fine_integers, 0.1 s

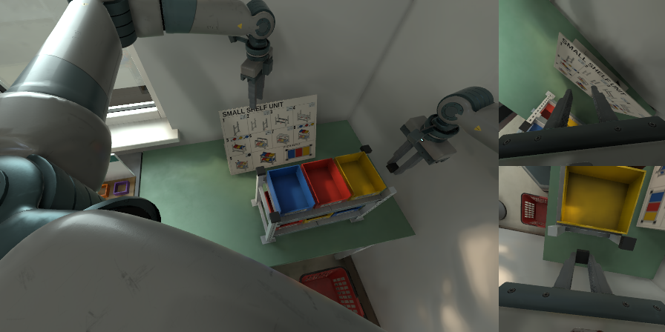R 657 -229 280, 1 0 -100, 76 65 1, 27. L 664 280 348, 0 0 -100, 100 0 0, 43. Base. Head 27 58. Camera 119 31 870, 47 24 -85, 45 -89 0
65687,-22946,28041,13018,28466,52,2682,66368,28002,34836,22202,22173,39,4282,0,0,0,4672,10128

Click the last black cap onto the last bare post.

60730,-23708,32547,13171,28538,15,0,66366,28006,34835,22204,22174,57,4282,5,0,1,4665,10126
